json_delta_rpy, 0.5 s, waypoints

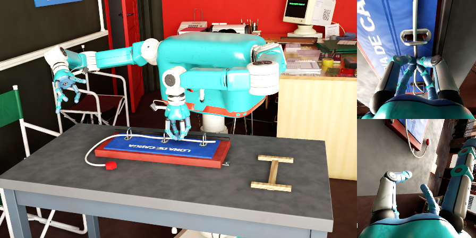R 510 -319 159, 36 68 -64, 91 -12 39, 30, tips 0 -22 123, 95 0 110, 0 22 123, -91 0 113. L 401 85 45, 0 0 -100, -53 -85 0, 3, tips 0 9 120, 9 0 119, 0 -8 119, -8 0 119. Base. Camera 1443 812 578, -77 -54 -34, -56 83 -4

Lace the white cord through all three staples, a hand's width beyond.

{"right": {"position": {"x": -0.2, "y": -0.5, "z": 0.5}, "thumb": {"thumb_x": 0.0, "thumb_y": -0.1, "thumb_z": 0.0}, "index": {"index_x": 1.7, "index_y": 0.0, "index_z": -1.6}, "middle": {"middle_x": 0.0, "middle_y": 0.1, "middle_z": 0.0}, "ring": {"ring_x": -2.9, "ring_y": 0.0, "ring_z": -2.8}}, "left": {"position": {"x": -16.1, "y": 48.8, "z": 0.3}, "grip": 0.00, "thumb": {"thumb_x": 0.0, "thumb_y": -7.4, "thumb_z": -3.9}, "index": {"index_x": -10.1, "index_y": 0.0, "index_z": -4.7}, "middle": {"middle_x": 0.0, "middle_y": 9.5, "middle_z": -5.7}, "ring": {"ring_x": 9.5, "ring_y": 0.0, "ring_z": -5.6}}}
